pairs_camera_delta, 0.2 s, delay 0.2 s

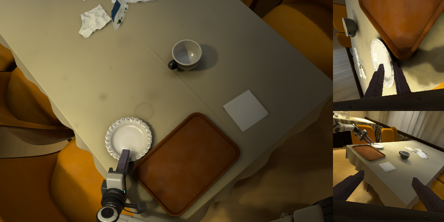R 675 -30 1068, -91 1 41, 12 -95 30, 128. L -134 151 1255, 10 -58 81, -1 81 59, 23. Camera 1235, -4 -39 -92

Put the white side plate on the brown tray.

R: position x=+0 y=+0 z=+0 | L: position x=+0 y=+0 z=+1 grip=-23
